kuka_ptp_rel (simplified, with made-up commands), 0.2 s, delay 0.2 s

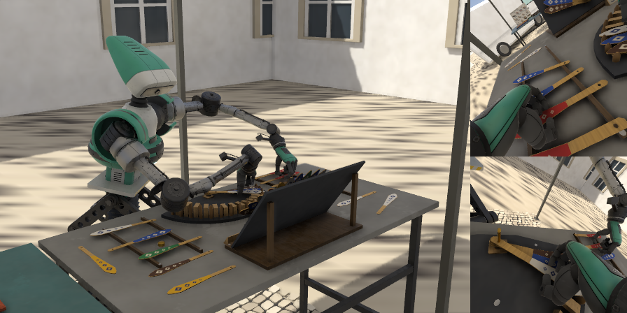R joints 59 21 -48 90 84 -90 -45, 451 8 27, -15 -1 -99, -19 98 2, 9, tips 18 29 107, 18 62 108, 6 43 68, -10 41 61, -22 40 55. L joints 103 56 -112 77 125 -41 -34, 604 271 6, -8 -11 -99, -76 65 -1, 9, tips 18 -29 106, 18 -62 107, 6 -43 72, -10 -40 65, -21 -39 58. Torso joints 203. Base. Camera 778 -1952 757, -16 95 -28, 99 17 -1

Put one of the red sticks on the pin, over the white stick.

R: PTP_REL {A1 0.02, A2 -0.03, A3 -0.01, A4 -0.06, A5 0.00, A6 0.00, A7 -0.02}
R: GRIP(5.2)
L: PTP_REL {A1 0.05, A2 -0.02, A3 0.03, A4 -0.06, A5 0.02, A6 -0.10, A7 0.01}
L: GRIP(4.8)
L: SET_ring({ring_x 0.1, ring_y -0.5, ring_z -1.0})
